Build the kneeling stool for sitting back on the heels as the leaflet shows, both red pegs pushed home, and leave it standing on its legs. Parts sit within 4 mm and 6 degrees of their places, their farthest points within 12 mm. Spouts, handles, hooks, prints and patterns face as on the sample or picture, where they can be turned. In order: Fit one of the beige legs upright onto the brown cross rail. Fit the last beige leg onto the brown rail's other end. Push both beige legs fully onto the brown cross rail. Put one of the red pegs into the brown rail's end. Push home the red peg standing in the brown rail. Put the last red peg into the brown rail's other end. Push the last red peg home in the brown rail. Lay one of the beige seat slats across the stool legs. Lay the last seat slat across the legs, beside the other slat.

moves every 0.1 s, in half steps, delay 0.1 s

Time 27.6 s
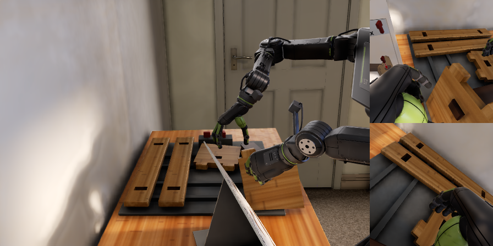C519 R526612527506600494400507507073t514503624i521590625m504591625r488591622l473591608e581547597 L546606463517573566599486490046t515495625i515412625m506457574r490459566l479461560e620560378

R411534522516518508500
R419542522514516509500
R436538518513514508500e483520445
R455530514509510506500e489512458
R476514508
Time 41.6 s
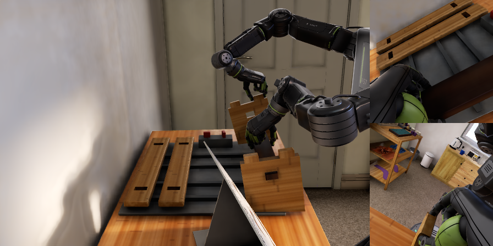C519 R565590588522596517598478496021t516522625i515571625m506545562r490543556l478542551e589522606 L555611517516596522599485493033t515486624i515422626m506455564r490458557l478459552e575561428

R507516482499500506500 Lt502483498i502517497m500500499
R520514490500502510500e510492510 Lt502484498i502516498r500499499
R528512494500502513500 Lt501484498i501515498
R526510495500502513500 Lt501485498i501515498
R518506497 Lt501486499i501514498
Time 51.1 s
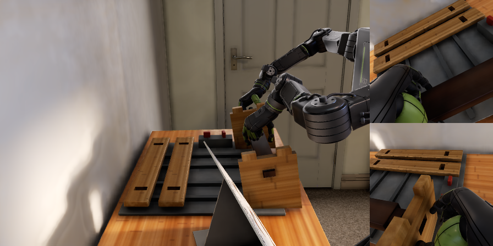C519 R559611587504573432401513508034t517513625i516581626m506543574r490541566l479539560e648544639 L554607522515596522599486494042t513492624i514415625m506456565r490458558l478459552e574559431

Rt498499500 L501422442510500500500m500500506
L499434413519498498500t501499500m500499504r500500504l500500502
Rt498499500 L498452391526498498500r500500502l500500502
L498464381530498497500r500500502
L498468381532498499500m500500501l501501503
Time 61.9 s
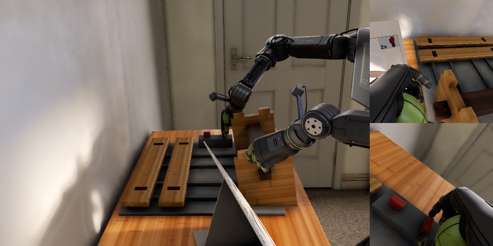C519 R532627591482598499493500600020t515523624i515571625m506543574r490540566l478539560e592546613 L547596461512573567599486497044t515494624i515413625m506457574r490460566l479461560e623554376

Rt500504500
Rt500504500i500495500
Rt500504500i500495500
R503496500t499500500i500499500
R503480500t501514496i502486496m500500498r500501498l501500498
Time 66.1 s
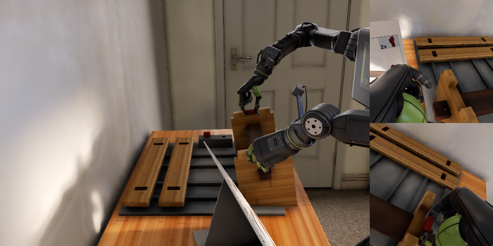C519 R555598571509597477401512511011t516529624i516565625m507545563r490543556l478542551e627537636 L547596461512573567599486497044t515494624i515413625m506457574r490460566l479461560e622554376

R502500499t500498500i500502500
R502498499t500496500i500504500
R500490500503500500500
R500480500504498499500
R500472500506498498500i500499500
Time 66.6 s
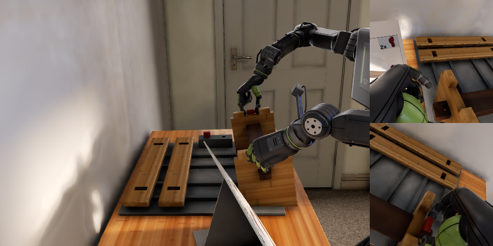C519 R555597571510597478401512511017t516525624i516569625m507545563r490543556l478542551e626537635 L547596461513573567599485497044t515494624i515413625m506457574r490460566l479461560e622553376

R497468500506498498500t500499500i500499500m500499505r500498503l500498502
R497478500t499499500i499500500m500498507r500498506l500498505
R500492500502500499500m500498507r500499505l500499504
R503498500m500500506r500500503l500499503
Rm500501504r500500502l500500502
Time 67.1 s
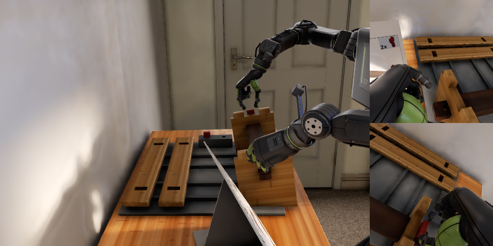C519 R554593571512598481401514510017t515524624i515569625m507542571r490541561l478540555e625535635 L547596461512573567599486497044t515494624i515413625m506457574r490460566l479461560e622553376

Rm500500502r500500502
Rm500501502r500500502l501500502
Rt500504500i500495500r500500504l501500503
hold
Ri500495500
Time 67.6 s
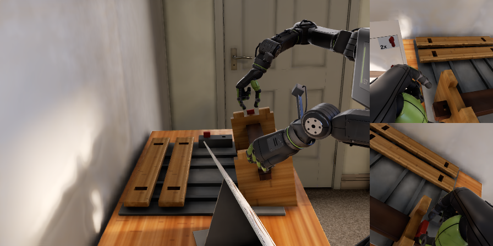C519 R554593571512598481401514510014t515526624i515566625m507544574r490540566l479539559e625535635 L547596461512573567599486497044t515494624i515413625m506457574r490460566l479461560e622553376

Rt499503500i500495500
Rt499503500i500495500
Ri501495500
Rt500503500i501494500
Rt500503500
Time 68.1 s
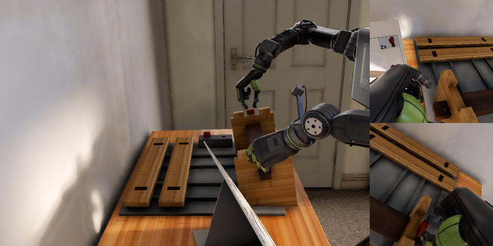C519 R554593571512598481401514510006t515530624i516559626m507544574r490541566l479539560e625535635 L547596461512573567599486497044t515494624i515413625m506457574r490460566l479461560e622553376

Rt500503501
Rt500503501
Rt500504500
Ri500497499
R503502500t501510497i501490497m500500498r500500498l500500499
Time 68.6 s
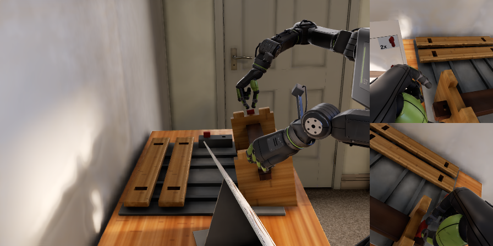C519 R554593571512598481401514510000t515535624i516556625m507544574r490541566l479539560e625535635 L547596461512573567599486497044t515494624i515413625m506457574r490460566l479461560e622553376

R503510500498500501500t501505499i501496499m499500500r500500499l500499500
R504518502t501510497i501492497m500500498r500500498l500500498
R506522501t500499501i499505501m500500501r500500501l500500501
R507528500
R508536501t500496502
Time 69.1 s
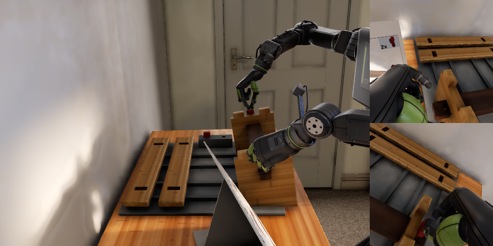C519 R555594571510598481401512510000t515542623i516555625m506544574r490540566l479539559e625536635 L548595461512573567599486497044t515494624i515413625m506457574r490460566l479461560e622553376

R508544501
R508548501t500497501i500496499l500500499
R511552502t501502500i502491497m500500497r500500498l500500498
R511560502t501506498i502486495r500500497l501500497
R514566502t501508497i502485494m500500497
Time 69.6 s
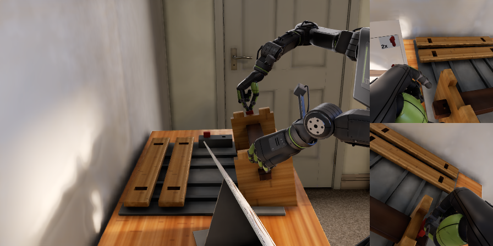C519 R554595571507598481401509510000t516545621i516554625m506544572r490541564l479539558e625537635 L548595461512573567599486497044t515494624i515413625m506457574r490460566l479461560e622553376

R520572503t501509496i503484493m500500497r500500497l501501497
R498502504499500498500i503485494m500500497r500500497
Rt502509497m500500497l500500498
Rm500500497r499500497l500500498
R503502500m500500497l500500498
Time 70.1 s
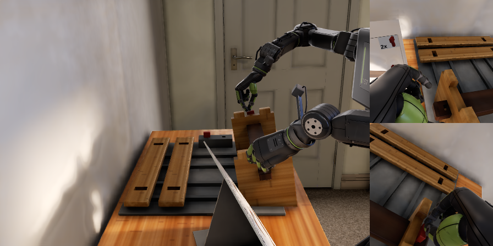C519 R553596571507598480401509510000t515544622i518553625m506544568r490540560l479540554e625537635 L547596461513573567599485497044t515494624i515413625m506457574r490460566l479461560e622554376

Rm500500497r500501497l500501498
R507498500502500499500t501509497i501487494m500500499r500500499l500500499
R510494500t501502500i500493497m500500503r500500502l501500502
R513492500501500494500t500494502i499501500m500500506r500499507l501499506
R514492502501502492500t500492502i499504501m500500506l500499505
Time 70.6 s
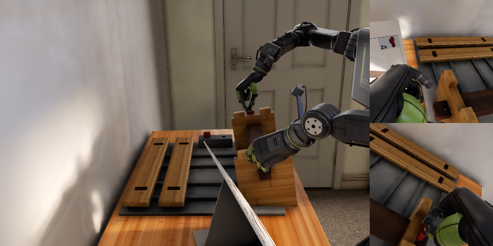C519 R554595571509598481401511510000t515543623i518554625m507544568r490540561l479540555e626537635 L547596461512573567599486497044t515494624i515413625m506457574r490460566l479461560e622553376

R511494502i499504501m500500506l500499504
R507496500i498502500r500500502
hold
Ri499500500l500500501
hold
R500500500
R496500498
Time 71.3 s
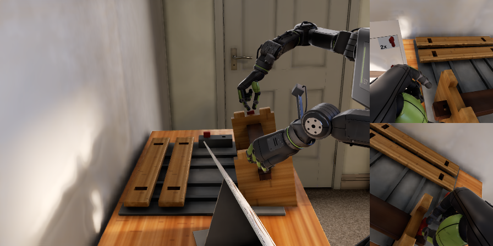C519 R556594571511598481401513511000t515536624i516557626m507544574r490540566l479539560e626536635 L547596461512573567599485497044t515494624i515413625m506457574r490460566l479461560e622553376

R496502498
R500506500
R506506501
R510508500
R510510500t499500501
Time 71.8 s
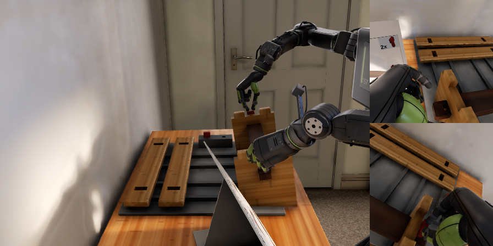C519 R555595571511598481401513511000t515537624i516558626m507544574r490540566l479539560e625537635 L547596461512573567599486497044t515494624i515413625m506457574r490460566l479461560e622553376

R513512500
R514514499t499499501
Rt499497501
hold
Rt499496501i500497499
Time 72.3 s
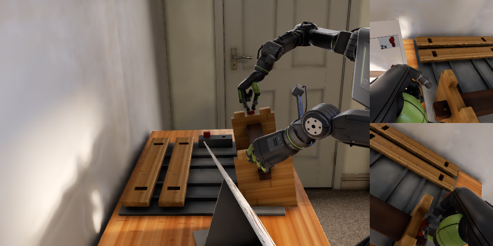C519 R556595571510598481401512511000t515538624i516559626m507544574r490540566l479539560e626537635 L547596461512573567599486497044t515494624i515413625m506457574r490460566l479461560e622554376

Rt499496501
R510516500t499495501
R513516500
R513518500i500498500
R513518500i500499500
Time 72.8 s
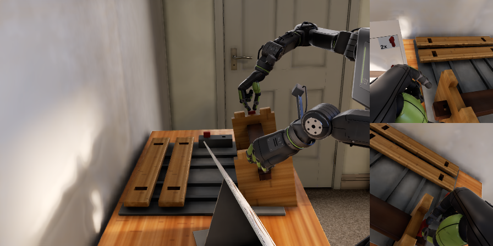C519 R556595571510598481401512511000t515536625i516556625m507544574r490540566l479539560e626537635 L547596461512573567599486497044t515494624i515413625m506457574r490460566l479461560e622554376

R514520499
R516522498i500501500
hold
R514522499
Rt498500500i499503501
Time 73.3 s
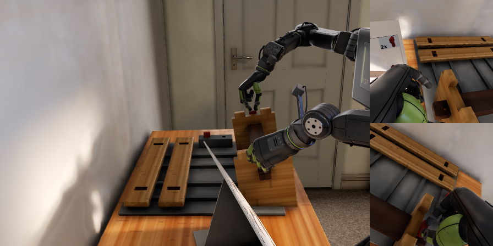C519 R557595571509598481401511511000t515534625i516555624m507544574r490540566l479539560e627537635 L547596461512573567599486497044t515494624i515413625m506457574r490460566l479461560e622553376

hold
Rt498501500i499504502
Ri499505502
R511526502
R511530502t499501499i499506502
R513532500t499501499i499507502
R513532500t499501499
R513530500500500493500t499499500
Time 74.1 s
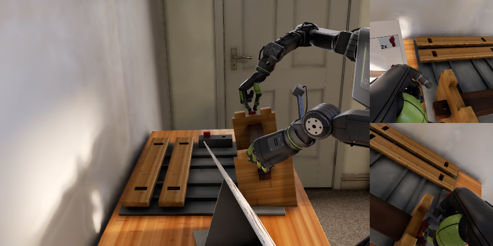C519 R556595571508598481401511511000t515538624i516558626m507544574r490540566l479539560e627538635 L547596461512573567599486497044t515494624i515413625m506457574r490460566l479461560e622553376

hold
Rt499498501
hold
R514530499
R516532501t499497501
R517534500
R517534500t500496501
R517534500
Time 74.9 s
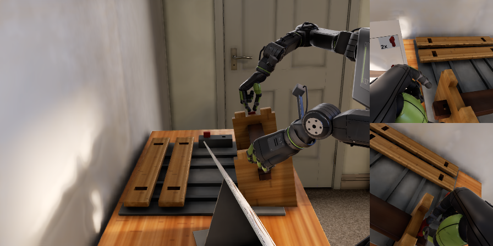C519 R557596571508598481401510511000t515538624i516558626m507544574r490540566l479539560e627538636 L547596461512573567599486497044t515494624i515413625m506457574r490460566l479461560e622553376

R517534500
Rt500495502i500503501
hold
Rt500494502
hold
Ri499503501
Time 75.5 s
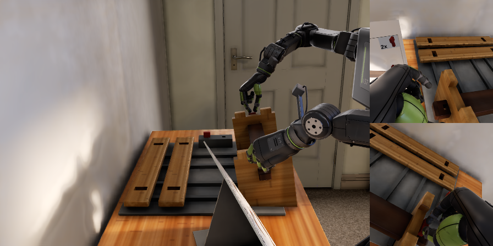C519 R557596571508598481401511511000t515538624i516558626m507544574r490540566l479539560e627538636 L547596461512573567599486497044t515494624i515413625m506457574r490460566l479461560e622554376

R516528501t500493501
R517532500
R517534500
R516536501
R516534501
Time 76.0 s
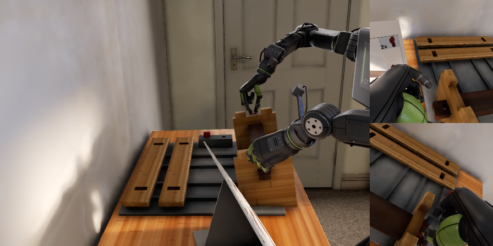C519 R557597571509598481401511511000t515536624i516556625m507544574r490540566l479539560e627538636 L547596461512573567599486497044t515494624i515413625m506457574r490460566l479461560e622553376

hold
Ri499505502
Rt500495502i499506502
hold
R516530501
R516532501i499507501
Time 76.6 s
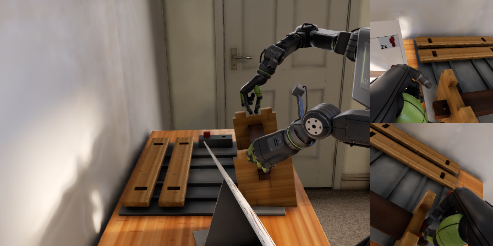C519 R558598571509598481401511511000t515536625i516556626m507544574r490540566l479539560e627538636 L547596461512573567599486497044t515494624i515413625m506457574r490460566l479461560e622553376

R514534499
R514536499
R513534500i499507502
R513534500
R513534500t500494501
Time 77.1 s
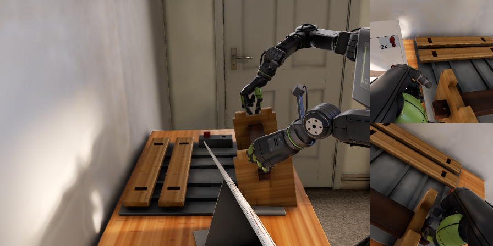C519 R558600571509598481401511511000t515537625i516557625m507544574r490540566l479539560e627539636 L547596461512573567599486497044t515494624i515413625m506457574r490460566l479461560e622553376

R514534502
R514534502i499508502
Rt499494501
hold
Rt499495500
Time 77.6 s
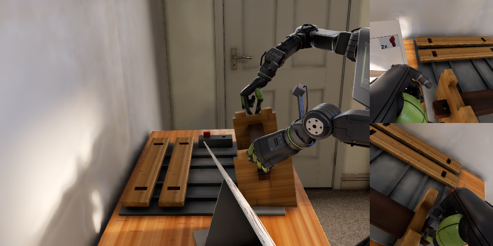C519 R558601571508598481401511511000t515536625i516556625m507544574r490540566l479539560e627539636 L547596461512573567599486497044t515494624i515413625m506457574r490460566l479461560e622553376

Ri498509502
R513528500t499487500i497519501
R508510501500502493500t499475500i498532500
R500490510501504494500t500475499i498535499e499488498
R486464531503502498500t501491500i499532499
R470452543506500501500t501503500i501500500
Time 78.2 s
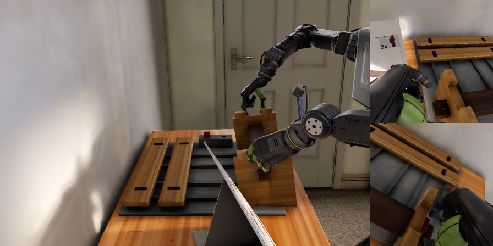C519 R558599572511598481402513512038t515512624i514586625m507544574r490540566l479539560e628537636 L547596461513573567599485497044t515494624i515413625m506457574r490460566l479461560e622554376

R441478542512498503500i501488501
R415510534520496507500t500505500i501485501
R405528527523496507500i500492500
R409538522522496506500e428494464
R417546520520498507500e435498464
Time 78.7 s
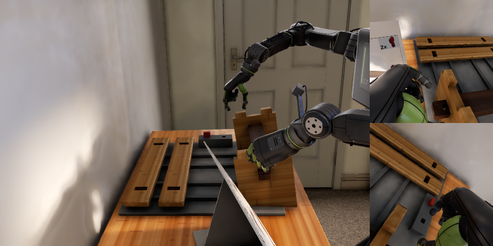C519 R538599583508600497401508512027t515518624i515576625m507544574r490540566l479539560e614535630 L547596461512573567599485497044t515494624i515413625m506457574r490460566l479461560e622553376

R425552517519498508500i500499500
R431556515516496508500
R435552514516496508500
R446548511515498506500
R459536506509498506500
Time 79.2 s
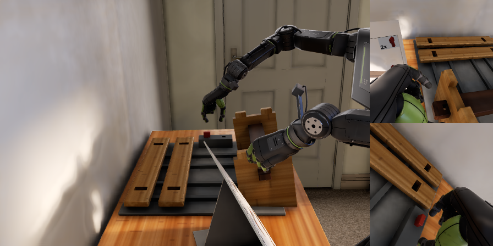C519 R518613589503599514400502510026t515518624i515575625m507544574r490540566l479539560e599540620 L547596461512573567599486497044t515494624i515413625m506457574r490460566l479461560e622553376

R481518502
R497502502501500502500
hold
hold
hold
